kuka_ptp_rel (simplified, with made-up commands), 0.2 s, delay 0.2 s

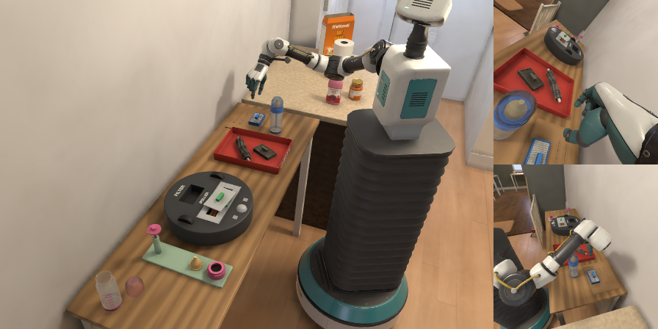R joints 23 52 93 86 -83 -49, 490 -399 191, 13 9 -99, 56 82 15, 31, tips 15 15 124, 15 79 125, 7 44 74, -10 40 66, -21 39 59. Torso joints 424. Base. Camera 650 1284 1126, -5 -78 -62, -100 6 1

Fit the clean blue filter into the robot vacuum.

PTP_REL {A1 -0.83, A2 -2.28, A3 -4.86, A4 -2.48, A5 0.13, A6 -8.27}
GRIP(30.9)
